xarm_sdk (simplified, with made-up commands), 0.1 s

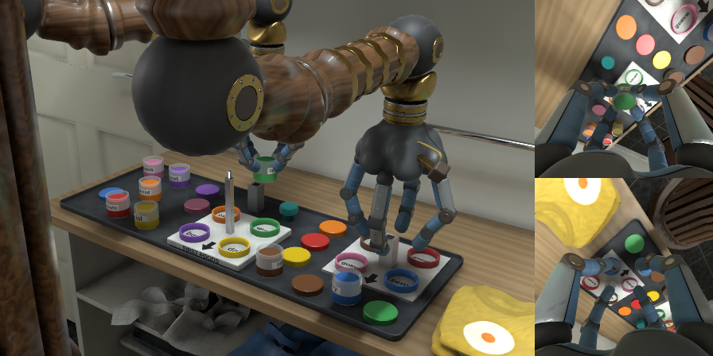R 481 -282 122, 0 0 -100, 0 100 0, 62, tips 0 -41 179, 41 0 179, 0 41 179, -41 0 179. L 579 -2 152, 1 1 -100, -23 -97 -1, 39, tips 0 30 177, 29 0 177, 0 -29 177, -29 0 177. Base. Camera -342 -539 571, 80 46 -39, 50 -86 1
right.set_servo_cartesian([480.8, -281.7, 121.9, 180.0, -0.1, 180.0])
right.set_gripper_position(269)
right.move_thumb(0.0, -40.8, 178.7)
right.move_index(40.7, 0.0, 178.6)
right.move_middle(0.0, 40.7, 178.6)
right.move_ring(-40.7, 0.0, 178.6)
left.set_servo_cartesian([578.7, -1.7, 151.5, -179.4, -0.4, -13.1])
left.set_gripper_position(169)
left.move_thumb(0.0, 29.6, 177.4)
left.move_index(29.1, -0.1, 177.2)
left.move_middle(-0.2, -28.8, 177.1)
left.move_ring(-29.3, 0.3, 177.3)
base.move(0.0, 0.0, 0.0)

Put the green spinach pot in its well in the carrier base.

right.set_servo_cartesian([480.4, -281.5, 122.2, 180.0, -0.1, 180.0])
right.move_index(41.0, 0.0, 178.7)
right.move_middle(0.0, 41.0, 178.7)
right.move_ring(-41.0, 0.0, 178.7)
left.set_servo_cartesian([555.0, -14.8, 121.2, -179.9, 0.1, -7.6])
left.set_gripper_position(104)
left.move_thumb(0.0, 17.5, 171.3)
left.move_index(10.2, 0.0, 167.9)
left.move_middle(0.0, -10.1, 167.8)
left.move_ring(-10.3, 0.1, 167.9)
base.move(0.0, 0.1, 0.0)
